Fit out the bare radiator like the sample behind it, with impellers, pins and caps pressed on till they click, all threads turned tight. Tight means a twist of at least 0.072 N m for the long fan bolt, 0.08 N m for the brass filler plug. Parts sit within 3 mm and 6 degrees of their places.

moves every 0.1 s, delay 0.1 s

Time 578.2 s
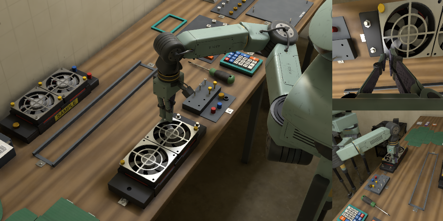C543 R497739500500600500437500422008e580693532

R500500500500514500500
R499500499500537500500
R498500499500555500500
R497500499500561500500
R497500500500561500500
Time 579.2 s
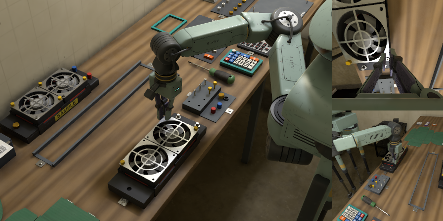C543 R495739500501600500439500579007e581680529

R498500503500561500500e499503501
R499500504501561501500e501501500
R499500504501562500500e501503501
R500500504501561500500e502497499
R501500504501561500500e502500500
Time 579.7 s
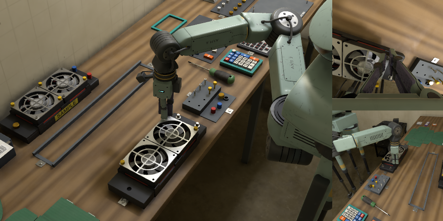C543 R495739501500600499545500589007e581680528

R501500503501561500500e502497499
R502500503501562500500e503503501
R502500502501562500500e504498499
R503500502501561500500e503501500
R503500501501561500500e504497499
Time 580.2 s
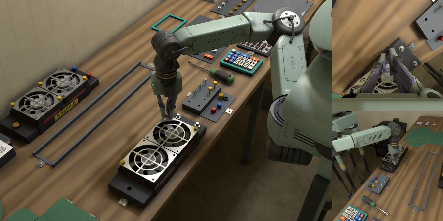C543 R496739502500600500600500499007e583680528

R503500500500561500500
R503500500500563500500e505490496
R502500500500548500500e501499499
R501500500500525500500
hold
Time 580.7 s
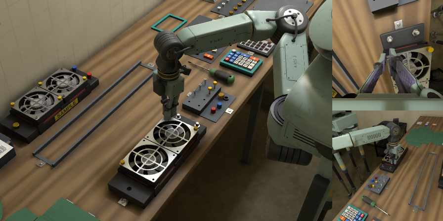C543 R497739501500600500563500423007e584678527

hold
R500500501501500500510
R500499501501500500506
hold
hold
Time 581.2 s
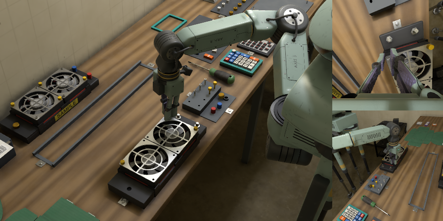C543 R497739502500600500563500422014e584677527

R500500500500496500500
R499500501500477500500
R498500502500457500500e496521508
R497500501500446500500
R497500501500443500500
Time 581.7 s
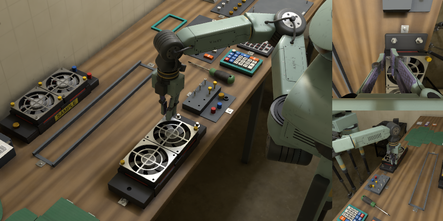C543 R497739502500600500589500454013e583681529

R497500500500444500500
R497500500500445499500
R497500499500445500500
R497500498500443500500e495507502
R498500498500443500500e497503501
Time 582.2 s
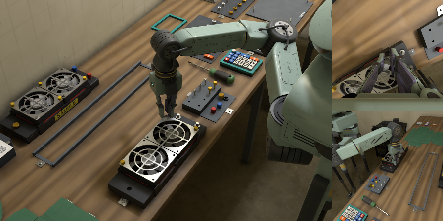C543 R495739502500600500580500560013e579692532

R498500498501444500500e496503501
R499500497500443500500e498499500
R500500497500445500500
R500501497500445500500e501499500
R500502497500448500486e500496499
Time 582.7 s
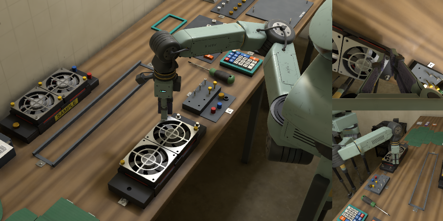C543 R495739501500600500492500600013e578692532

R500502499500466500500
R500502500500487500500
hold
R500501501500500500500
hold
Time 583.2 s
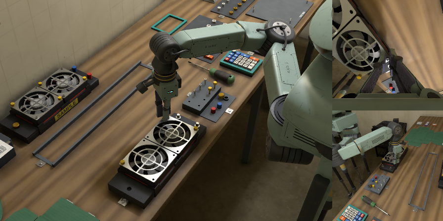C543 R495739500500600500462500592008e578692532

hold
hold
R500501501500504500500
R500501502500523500500
R500501503500544500500
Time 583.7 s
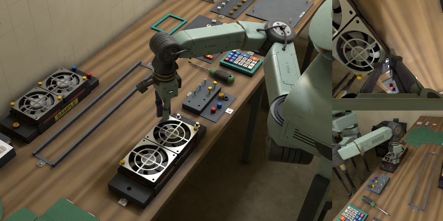C543 R495739500500600500466500594007e578692532

R500501504500556500500
R501501504500558500500
R501501503501557500500
R502500503501557499500
R502500503500556500500e503493497
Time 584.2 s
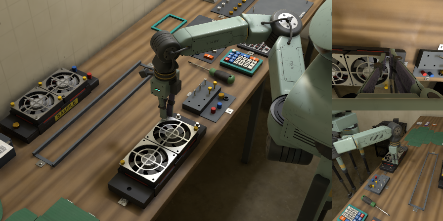C543 R495739502500600500567500574007e581680528

R503500502500556500500e503499499
R503501501500556500500e502504501
R503501500500557500500e502498499
R503501500500557500500e502501500
R503500499500557500500e502499499
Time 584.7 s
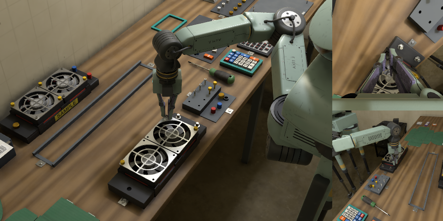C543 R497739502500600500598500482008e583680528

R502500499500557500500
R502500498500553500500
R501500499500535500500
hold
hold
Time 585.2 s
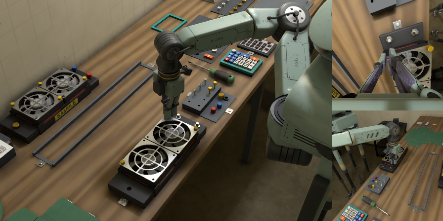C543 R498739502500600500563500422007e584674526

hold
R499500500500500500510
R499500500500500500507
hold
hold
R500499500
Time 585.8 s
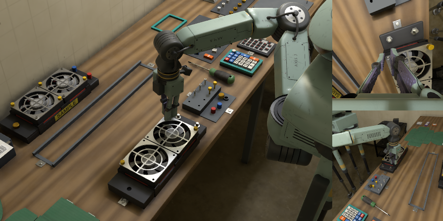C543 R497739502500600500563500422014e584674526

R500495500
R501491501500497500500
R503489504500491500500e504505502
R505491507500480500500
R507496511500468500500
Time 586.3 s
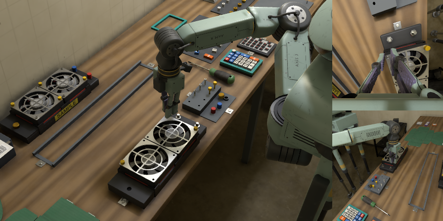C543 R498735503500600500570500429014e586676526

R508499514500460500500
R509500515500456500500
R510500515500454500500
R510500515500453500500
R510501516500453499500
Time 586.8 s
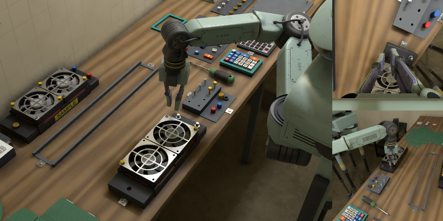C543 R503734510500600500600500496014e591686529

R510501516501454499500e511507500
R510500516500454500500e512503498
R510499515500454500500e513496496
R510500515500453500500e512500497
R510500515501454500500e512500497
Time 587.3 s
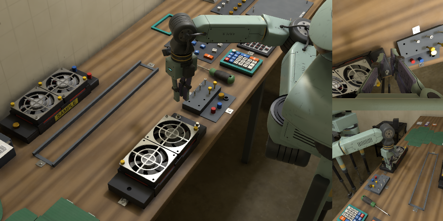C543 R508734518500600500570500572014e597688528

R510500516500454500500e512499496
R510500515500454500500e510501497
R510500515500454500500e511498496
R510500516500453500500e510501497
R510500516500454500500e510498496
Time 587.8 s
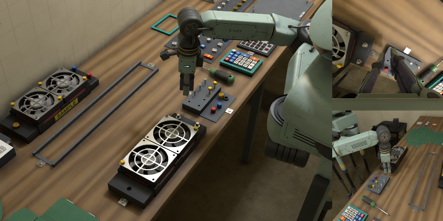C543 R513735525500600500502500600014e602689527

R510500515500454500500e509498496
R510500515501455500500e508503498
R509501514501457500500e508500497
R507506511500466500500e507496496
R505513507500478500500e505502498
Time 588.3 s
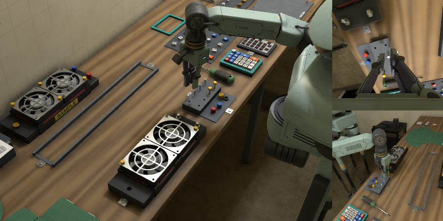C543 R518735534500600500424500565014e608688525

R502514503500490500500e502508501
R500510501
R500504500
hold
hold
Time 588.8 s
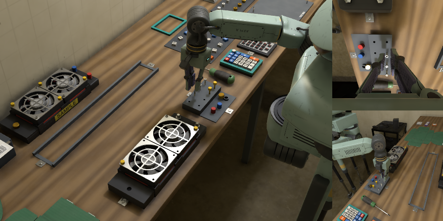C543 R519740535500600500416500554014e608691525

hold
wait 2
R500504499
R500508499
R500509499
R501508500
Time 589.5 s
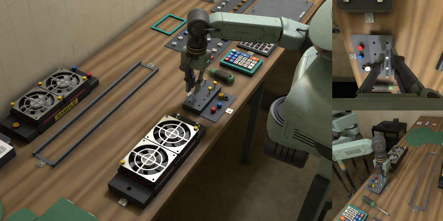C543 R519742535500600500416500554014e609692525

R501505500
R500502500
hold
R500500500500500500486
hold
hold
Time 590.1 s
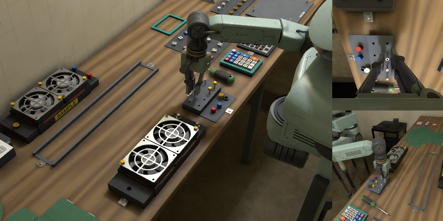C543 R520744535500600500416500554011e609692525

hold
hold
hold
hold
hold
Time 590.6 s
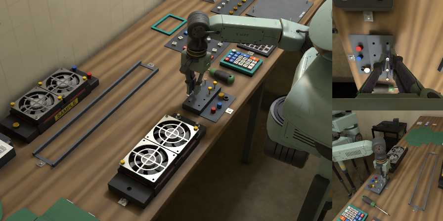C543 R520744535500600500416500554008e609692525

hold
hold
R500489499
R500476499
R499465499500499500500
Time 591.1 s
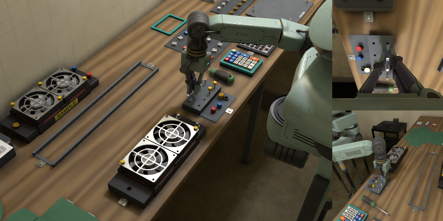C543 R520741535500600500416500554007e609690525

R498463495500496500500
R494469482500484499500
R489478467500471499500
R485489455500461500500e484494504
R484496450500457500500e483489502
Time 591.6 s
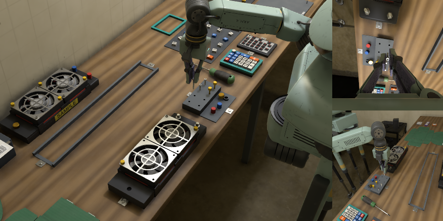C543 R517726528500600500406500535007e605685525

R484500450500456500500e479495505
R483501448499454500500e472503509
R483501449499455500500
R483501449499456500500
R483500449499456500500
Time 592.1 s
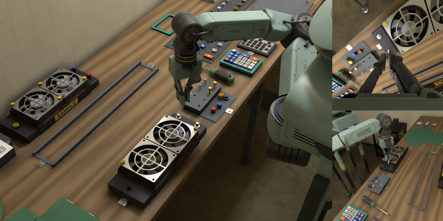C543 R508725498500600501414500448007e588684529

R483500449499456499500e458495503
R483500449499456500500e459486497
R483501448500455500500e453491496
R484501449499455500500e447502496
R484500450499456500500
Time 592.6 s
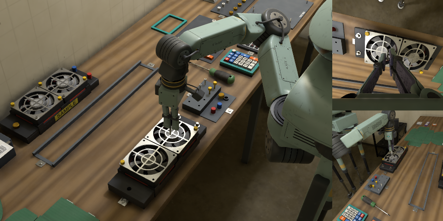C543 R499725471500600501480501402008e562682528

R483500450499457500500
R483500450499457500500
R486501457500462500500
R488500463500467501500
R491500473499476501500
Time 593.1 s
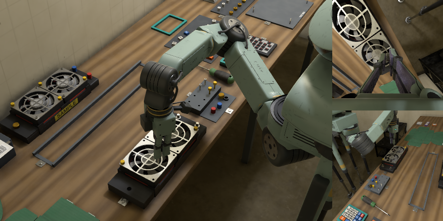C543 R491726446501600501552500415008e534685520

R494500482499484500500
R497502491499492500500
R499503497
hold
hold
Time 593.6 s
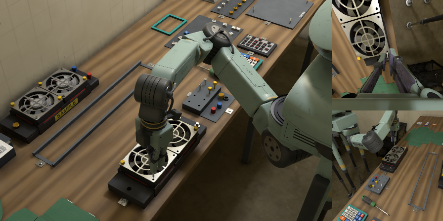C543 R488726439500600500569500427008e529686518

hold
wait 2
R500503500e502497500
R500507500
R500507501
R500505501
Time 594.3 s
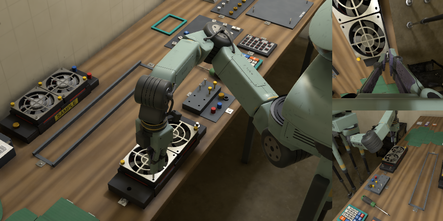C543 R488728440500600500568500427008e529686518

R500504500
R500504499
R500505500
R500505500
hold
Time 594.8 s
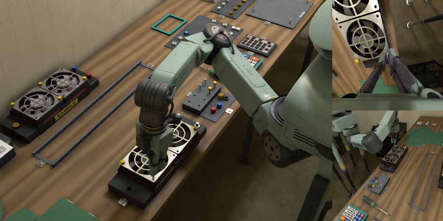C543 R488730440500600500568500427008e529688518

hold
R500500500
hold
R500501500500498500500
R500505500500489500500
R499509501500482500500
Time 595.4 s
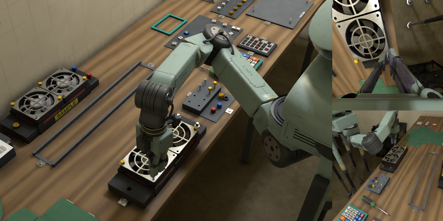C543 R488732440500600500573500431008e529689518

R499512501500485500500
R500512500
R501511500
R500509500
R499506500
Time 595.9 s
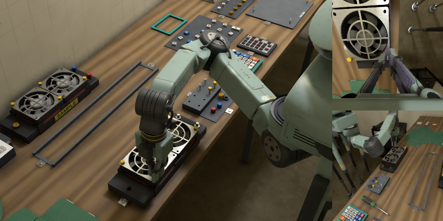C543 R488737440500600500581500441008e528694519

R500504500500504500500
R501502499500525500500
R502502498500548500500
R502502497500560500500
R501502497500561500500e509471496
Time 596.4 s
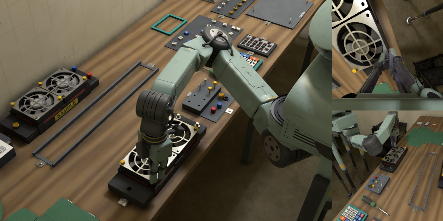C543 R489738439500600500537500407007e530688519

R500502497500562500500
R500502497500563500500e504481494
R499502497500561500500e500493497
R498502497500563500500e495502498
R497502497500562500500e495502498
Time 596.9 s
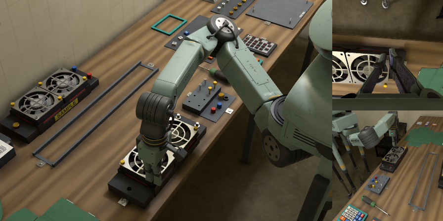C543 R488738438500600500434500425008e531679517

R497502498500563500500e497501499
R497502499500562500500e497503499
R496502500500562500500e499499499
R496502500500563500500e499500500
R496502501500563500500e501497500
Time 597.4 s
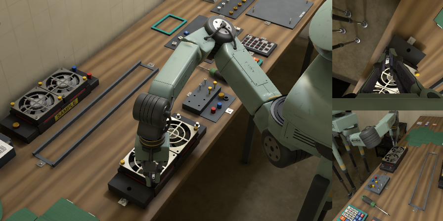C543 R487738437500600500401500517008e530680516

R497502502500561500500e500503502
R497502502500562501500e501502502
R498502503500562500500e501503502
R498502503500562500500e503498501
R499502503500562500500e503499502
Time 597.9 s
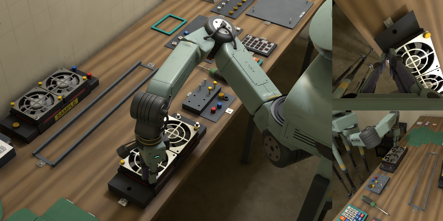C543 R486738438501600500481500598008e531679516

R500502504500563500500e502503502
R501502503500563500500e503501502
R501502503500562500500e502504503
R502502503500562500500e504498501
R503502502500563500500e503500501
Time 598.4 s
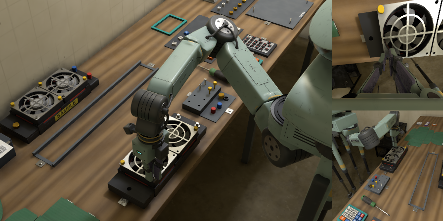C543 R486738440500600500580500560008e532680518

R503502501501563500500e505494501
R503502501500559500500
R502502500500538500500
hold
hold
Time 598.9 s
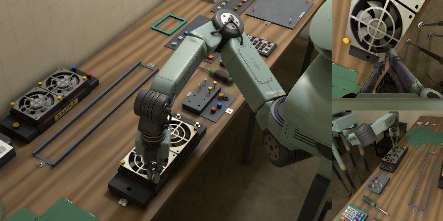C543 R487738440500600500599500486008e535675517

hold
R500502500501501500510
R500502500500501500506
hold
R500499500500500500500
R499499500500487500500
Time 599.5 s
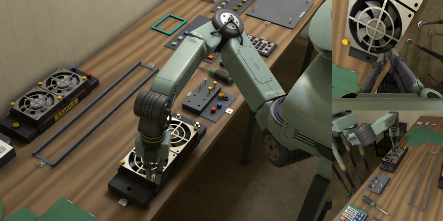C543 R487739440500600500599500486014e535675517

R498500500500463500500e491520504
R497500500500445500500
R497500499501438500500
R497500498501437500500e485527501
R498501497500439500500
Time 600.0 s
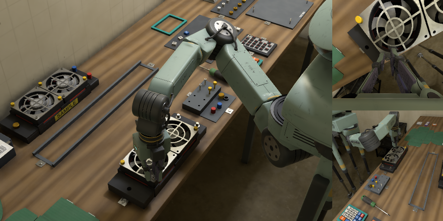C543 R486738440500600500580500560014e529687518

R498501497500439500500
R499500497500438500500e495505498
R500500497500438500500e497501498
R500500497500439500500e499495498
R501500496500438500500
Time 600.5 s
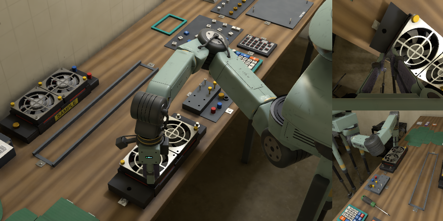C543 R486738439500600500492500600014e526692518

R502500497500438500500e498499498
R503500497500439500500e498502499
R503500499500438500500e502495500
R503500499500437500500
R503500500500439500500e503496501
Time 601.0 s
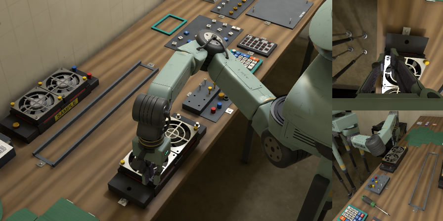C543 R487738437500600500403500525014e525692517

R503500500500439500500
R503500501500440500500e504497502
R503501501500438500500e502503502
R503500503500438500500e505496502
R502500503500438500500e502504502
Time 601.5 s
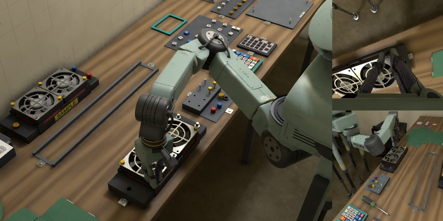C543 R488739437500600500434500425014e527692518

R501500504500438500500e504499502
R500500503500452500486e502499500
R500500502500475500500
R500500500500493500500
hold
